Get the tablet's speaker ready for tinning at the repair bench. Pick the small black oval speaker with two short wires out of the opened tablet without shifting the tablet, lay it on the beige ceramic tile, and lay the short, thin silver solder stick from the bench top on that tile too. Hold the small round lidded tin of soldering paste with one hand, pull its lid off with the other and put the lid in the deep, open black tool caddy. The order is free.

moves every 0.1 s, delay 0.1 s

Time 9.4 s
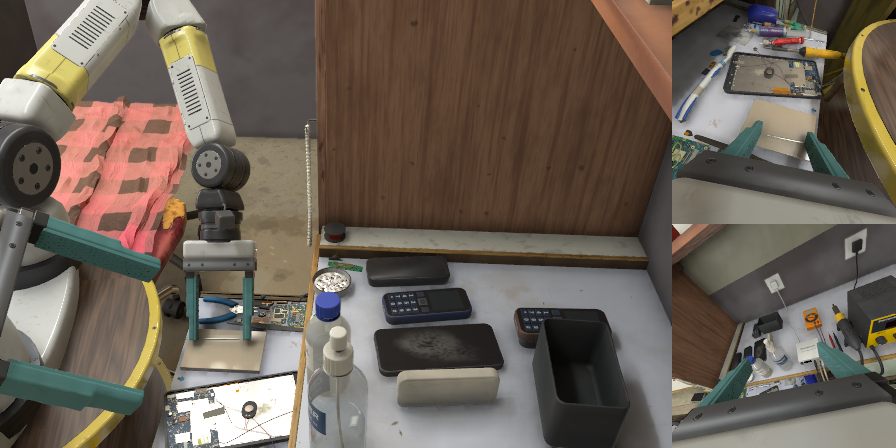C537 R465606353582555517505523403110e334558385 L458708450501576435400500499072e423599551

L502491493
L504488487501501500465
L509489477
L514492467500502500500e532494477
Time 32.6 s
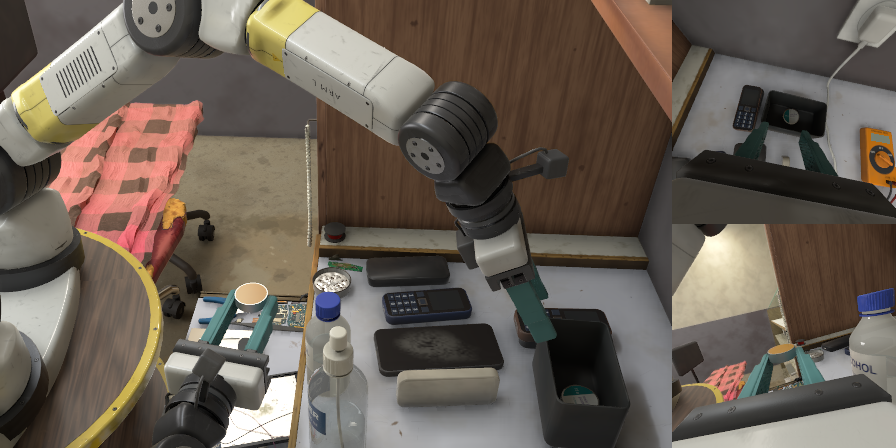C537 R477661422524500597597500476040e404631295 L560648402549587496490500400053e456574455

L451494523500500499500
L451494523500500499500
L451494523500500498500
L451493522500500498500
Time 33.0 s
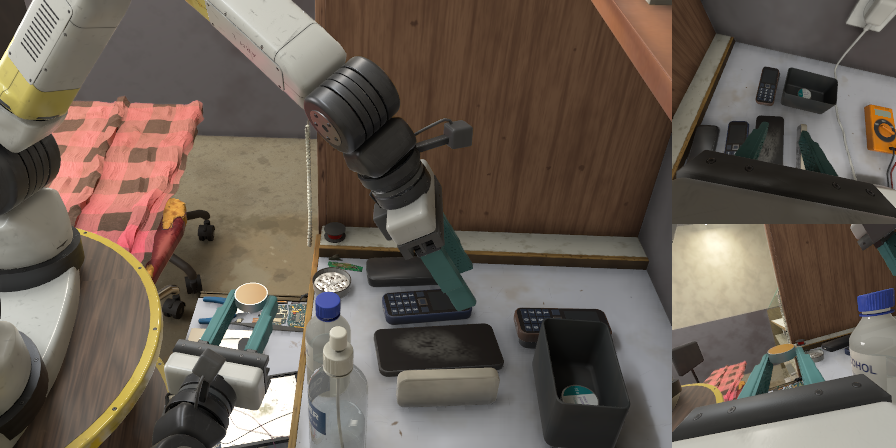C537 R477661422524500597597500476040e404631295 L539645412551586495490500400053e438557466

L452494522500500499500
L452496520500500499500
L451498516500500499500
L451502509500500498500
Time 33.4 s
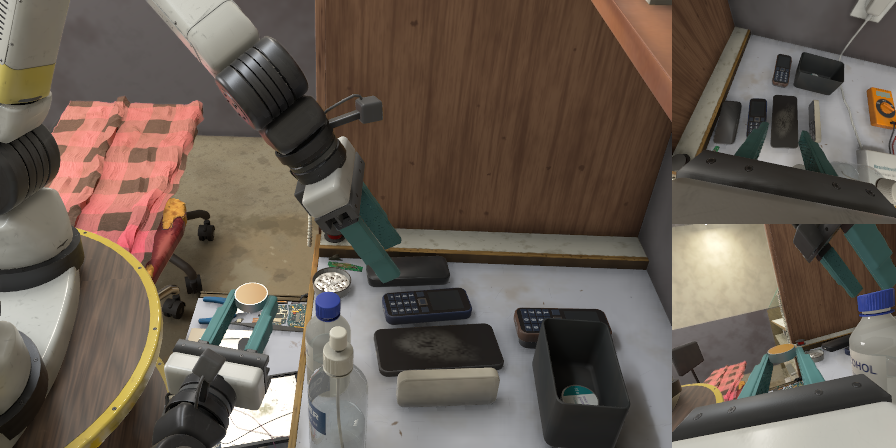C537 R477661422524500597597500476040e404631295 L518643421554584495490500400053e418546473

L451506503500500498500
L450510498500500498500
L451512494500500498500
L455511493
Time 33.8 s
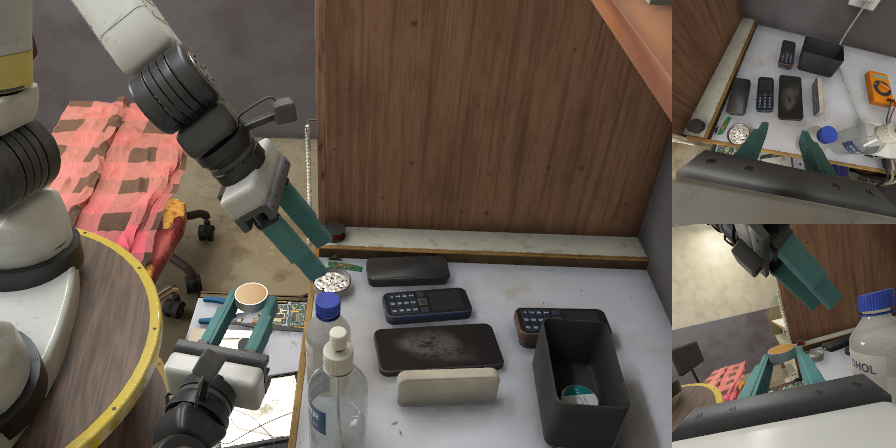C537 R477661422524500597597500476040e404631295 L496645422558581494490500400053e401542476

L462509494500499499500
L474507497
L485504498500500499500
L492502500
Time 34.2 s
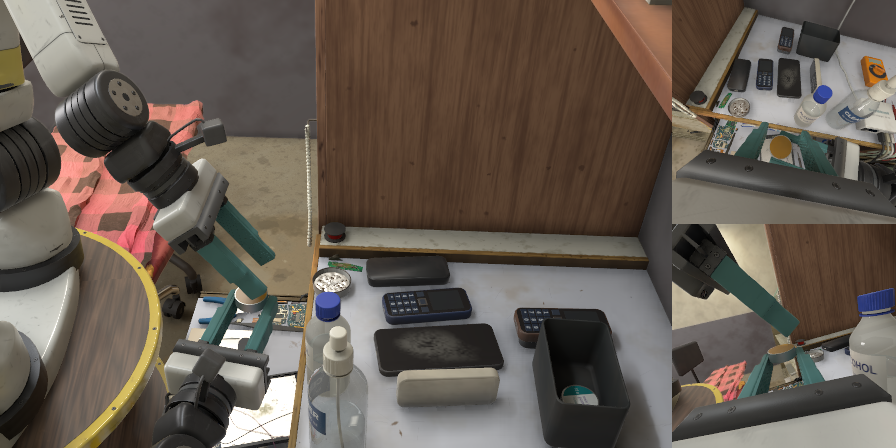C537 R477661422524500597597500476040e404631295 L480649420560580495491500400053e394541476

L495500500
L497500500
hold
hold
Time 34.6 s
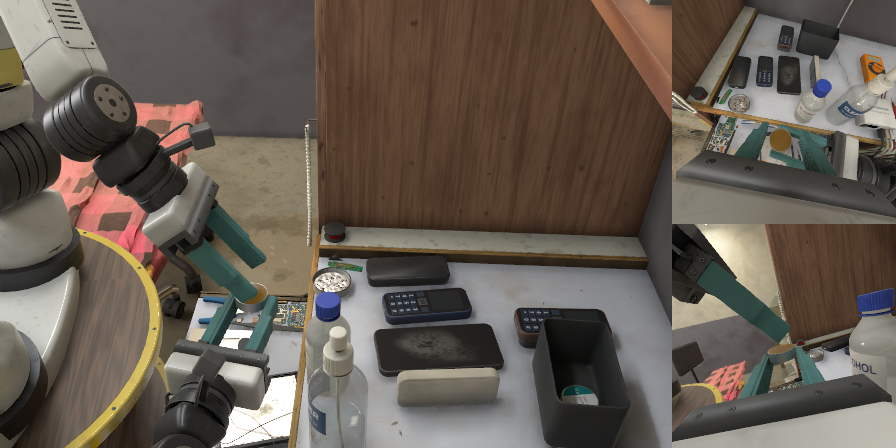C537 R477661422524500597597500476040e404631295 L478650419560580495491500400053e393541476

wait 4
L500500501
hold
hold
hold
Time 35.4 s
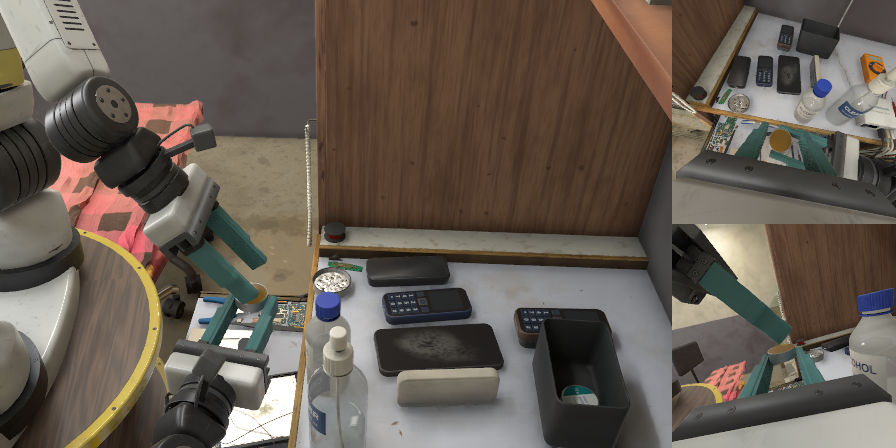C537 R477661422524500597597500476040e404631295 L478650419560580495491500400053e394541476

L498501502
L499504502
L500508501
L500511501500501500500
L499511502
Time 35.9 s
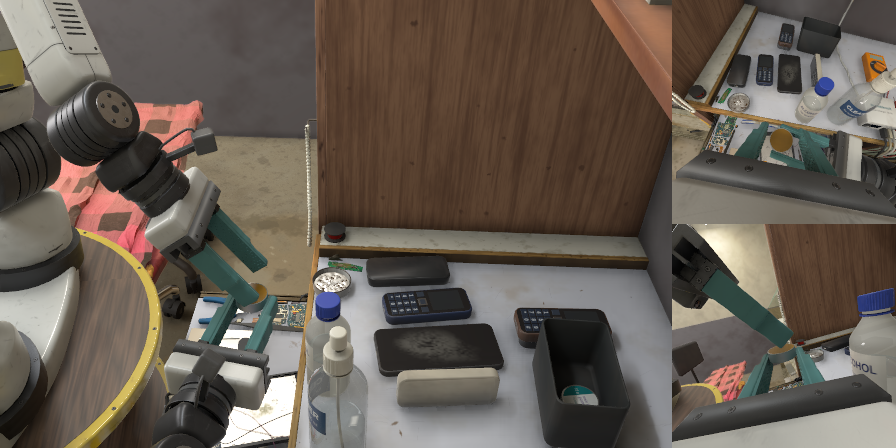C537 R477661422524500597597500476040e404631295 L478652419560580495491500400053e395541475

L499509502
L499506501
L499504501
hold
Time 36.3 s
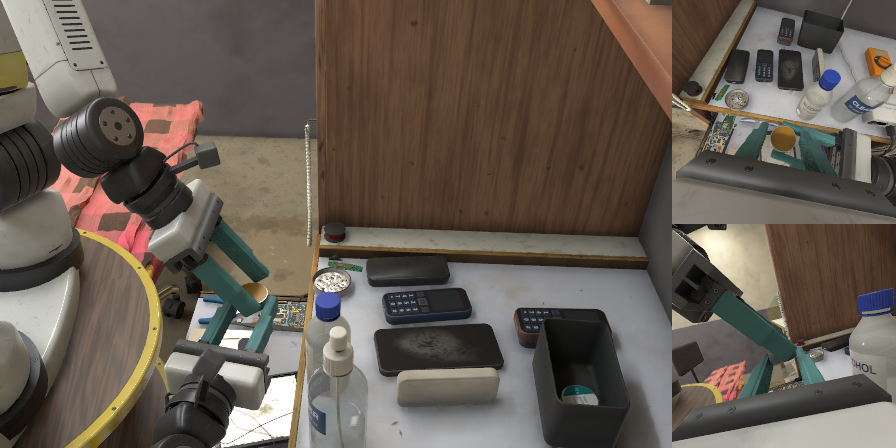C537 R477661422524500597597500476040e404631295 L478656420560580494490500400053e399541474

hold
hold
L499499501500500500460
L499499501500500500460
L499499501500500500460
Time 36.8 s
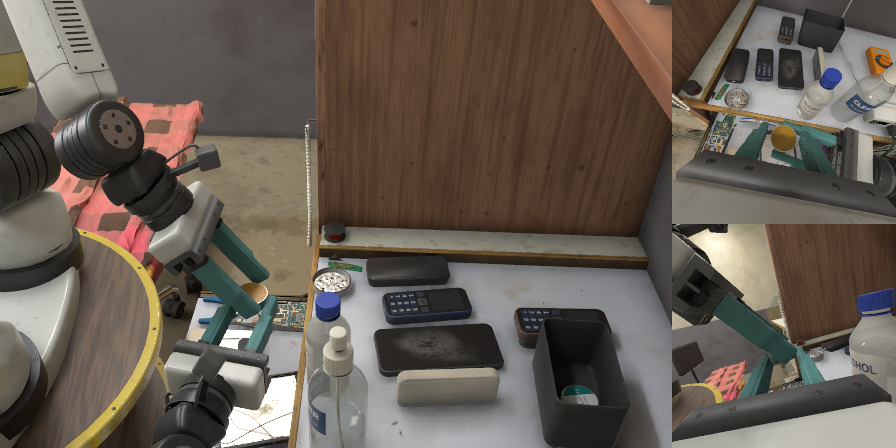C537 R477661422524500597597500476040e404631295 L478657420560580494490501400053e399541474

hold
L499499501500500500490
L499499501500500499490
R499499500500500500519 L499499501500500499490
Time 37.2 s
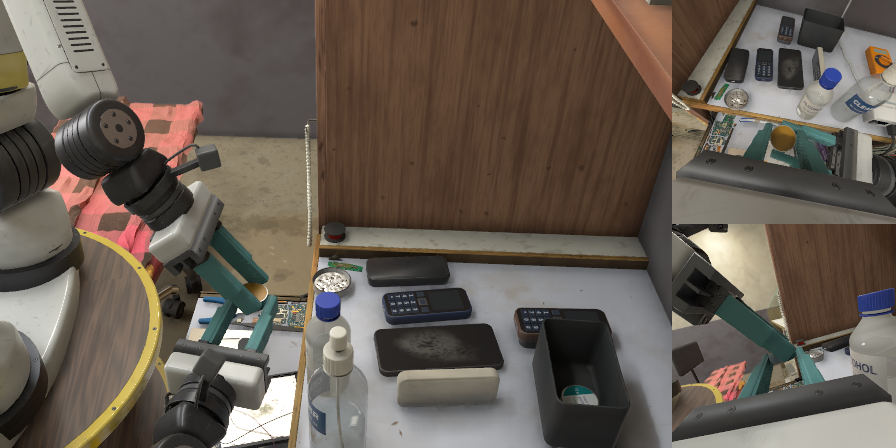C537 R477660422524500597597500476040e404631295 L478657420560580494490500401040e399541474

hold
hold
hold
hold
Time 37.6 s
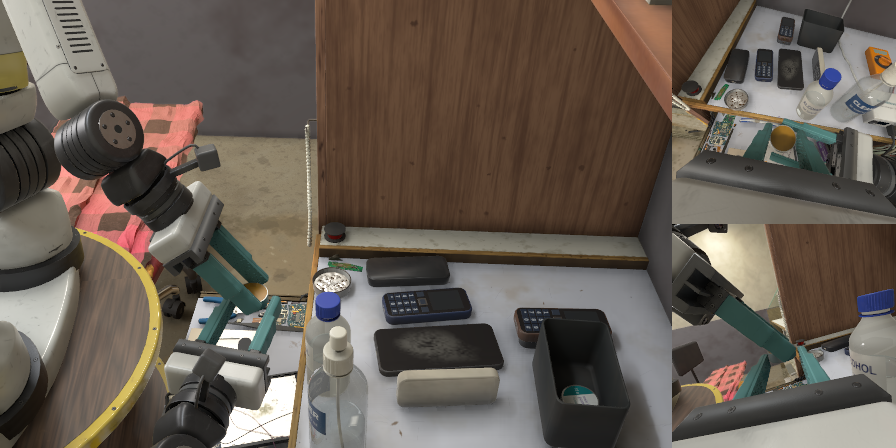C537 R477660422524500597597500476058e404631295 L479657420560580494490501401040e399541474

hold
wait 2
R498500497
R496501492 L499498501
R494501484 L500496501
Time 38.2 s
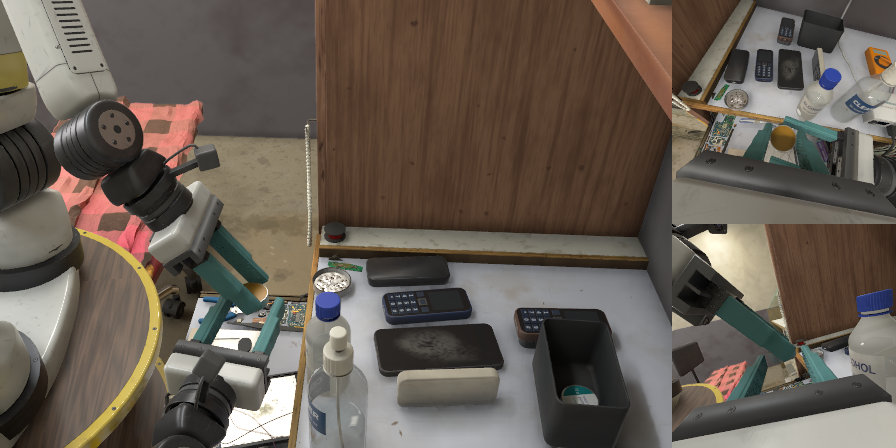C537 R477660421524500597597500476059e404630295 L479657420560580494490501401040e399541474

R493500477499500500500 L503497502
R492499470496500501500 L510502505500502500500
R490498464493499502500 L517509509500504500500
R489495460489499502500 L524517512499506500500
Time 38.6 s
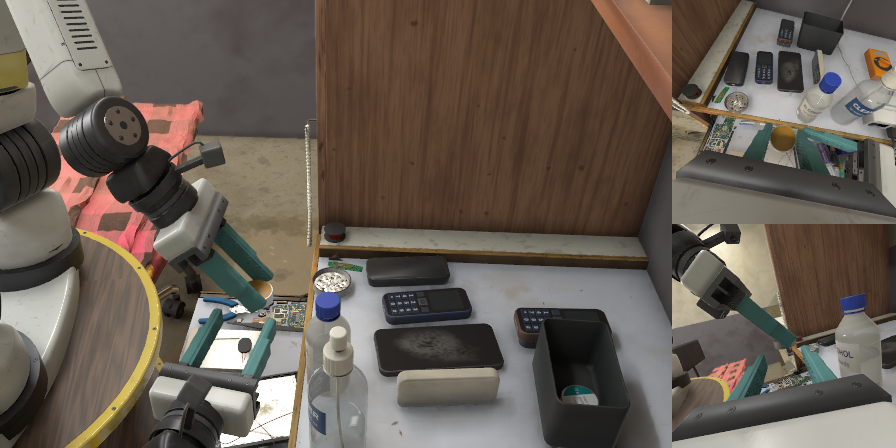C537 R474661411524503597597500476059e395622296 L481657420560580494489501401040e400541474

R489492459486499503500 L528522514499507500500
R489492463487500503500 L528525514500507500500
R490492468489500502500 L526525511500506499500
R493494476491499502500 L521522506500504499500
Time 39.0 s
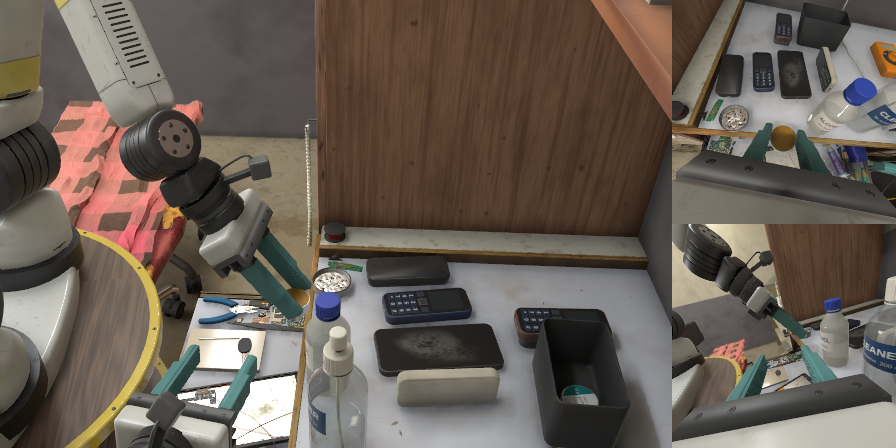C537 R470658393523522595597500476059e384596304 L493666426558580488479500402040e412544473

R496496486494499502500 L516518502
R498498494 L511514500
L506510499
L503506500
